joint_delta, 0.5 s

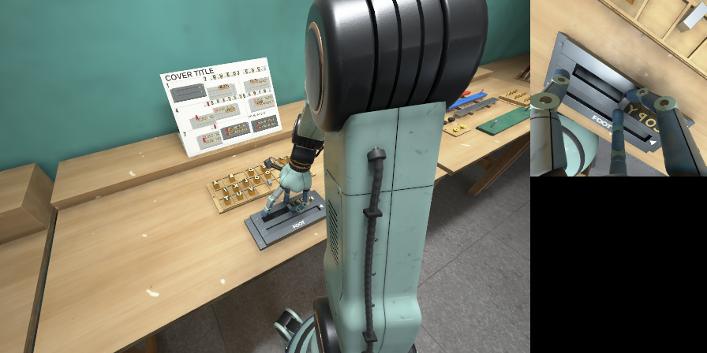R joints 49 6 125 22 49 46, 244 -236 43, 6 16 -99, -35 -92 -17, 68, tips 0 -82 147, 19 10 147, -19 10 147. Torso joints 204. Base. Camera 28 145 577, 45 -57 -69, -78 -62 0

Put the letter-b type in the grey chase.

R442502376475593619503t500500500i502502499m498502500
